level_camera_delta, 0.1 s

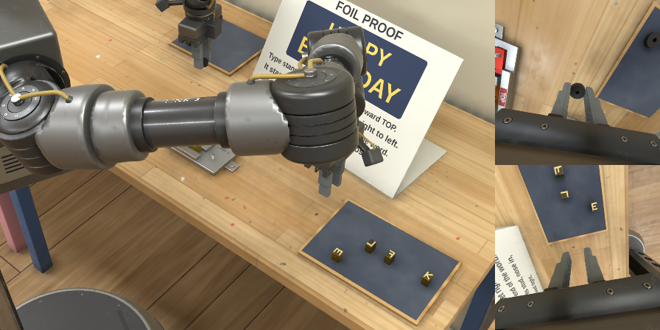R 153 931 878, 0 100 0, -63 0 -78, 23. L -96 984 1314, 1 100 1, 47 -1 88, 24. Base. Camera 1055, 0 71 70, 100 -1 0

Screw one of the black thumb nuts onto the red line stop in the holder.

R500500500500500500500 L463503447500491501477 B500500500
